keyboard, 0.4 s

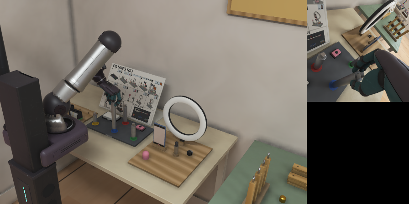R -203 842 1552, 0 100 1, 96 1 -29, 16, tips 15 31 124, 24 61 125, 6 64 125, -10 42 56, -22 42 51. Base. Camera 1781, 1 47 88, 100 -2 0

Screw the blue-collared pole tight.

> s1 e44 x15
